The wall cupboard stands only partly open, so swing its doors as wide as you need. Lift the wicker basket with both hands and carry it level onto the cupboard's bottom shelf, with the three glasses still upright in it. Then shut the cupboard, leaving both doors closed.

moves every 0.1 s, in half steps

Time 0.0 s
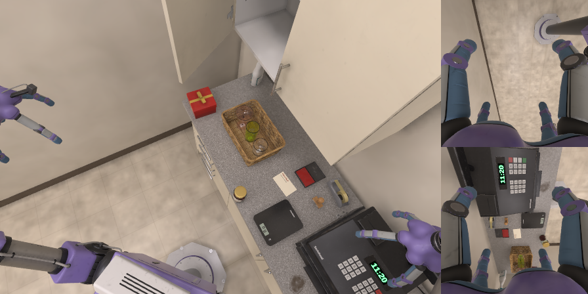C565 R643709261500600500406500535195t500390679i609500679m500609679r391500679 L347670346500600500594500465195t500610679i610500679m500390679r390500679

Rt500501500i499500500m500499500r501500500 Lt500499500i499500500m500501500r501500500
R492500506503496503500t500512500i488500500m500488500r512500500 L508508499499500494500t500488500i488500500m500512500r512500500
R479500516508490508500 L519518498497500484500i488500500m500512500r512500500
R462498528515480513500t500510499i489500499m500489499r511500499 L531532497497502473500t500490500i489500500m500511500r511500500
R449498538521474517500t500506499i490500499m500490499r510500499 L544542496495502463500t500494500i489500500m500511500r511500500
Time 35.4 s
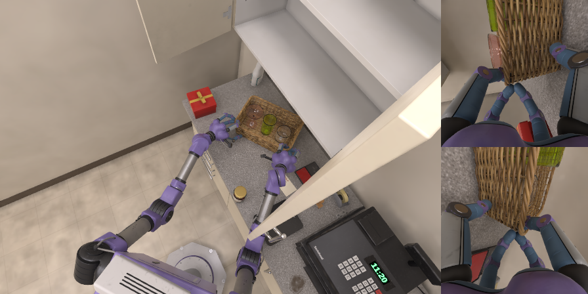C565 R598805389544548576573432501072t500423682i517499672m498514669r492499667 L524805436572522566534571438095t500603677i518504672m499488668r491501668

R482460495507502497500 L484464488
R475460494508500499500 L475464483502498499500
R475466494506500499500 L474470481501496497500
R478472495 L477474484
R482476495 L482480488504498498500
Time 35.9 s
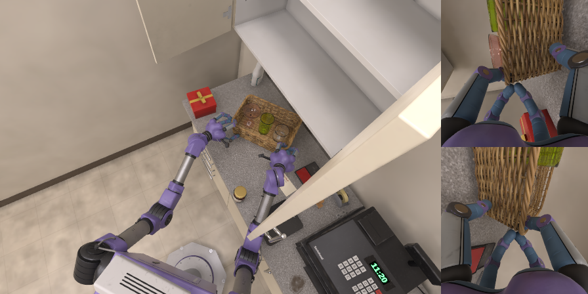C565 R594799387543548576573432502072t500423682i517499672m497514670r492499667 L518798433571523567535570438095t500603677i518504672m499488667r491501667

R490484498508502499500 L490486493
hold
R498490501
hold
R498490501
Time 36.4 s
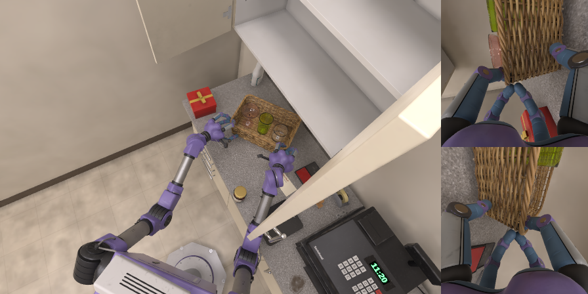C565 R592798387543548577573432502072t500423682i517499672m497514670r492499667 L517797432571523567535571439095t500603677i518504672m499488667r491501667

R496484500 L496486495
R488474497506502499500 L489474490503498497500
R480458494506500499500 L479460483503496497500
R474448492506500499500 L471448478
R466436489506498499500 L464434472503494497500
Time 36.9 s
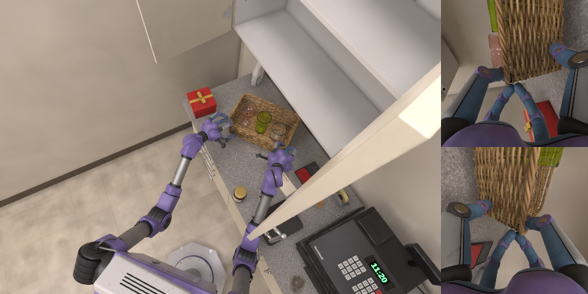C565 R588790385541548577573432504072t500423682i517499672m497514670r492499667 L512790429569523568536571439095t500603677i518504672m499488667r491501667

R460424485506496499500 L454424466503492497500
R455412483508496499500 L449410459503492497500
R450406481506496499500 L441402456503492497500
R446402478506494499500 L437398451503490497500
R446400476506494499500 L434398446501490497500
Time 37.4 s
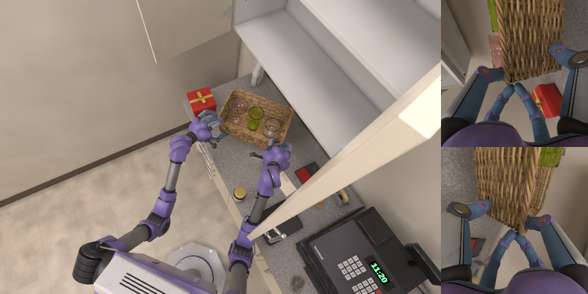C565 R576769380535548580573432509072t500423682i517499672m497514670r492499667 L496768418564523573541571442094t500603677i518504672m499489667r491501667

R445400474506494499500 L436398445501490497500
R444398472506494499500 L436398445503490497500
R446398472506494499500 L437398443503490497500
R447398473506492499500 L438398440503490497500
R447398475506492499500 L438398440503488497500
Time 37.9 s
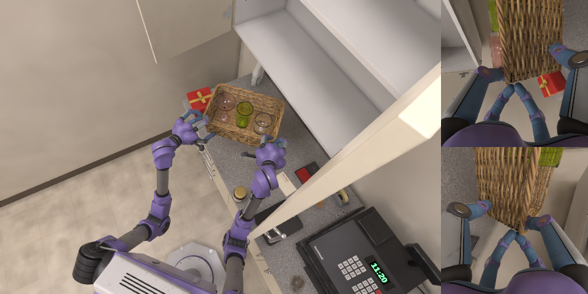C565 R562745373528548583572432515072t500423682i517499672m497515670r492499667 L479743404557523579545571446094t500603677i518505672m499489667r491501667

R450398476506492499500 L440398439503488497500
R450396476506490499500 L442398438503488497500
R453396477506490499500 L445398439503488497500
R453396477506490499500 L446396438501488497500
R453394477506492499500 L447394440502488499500
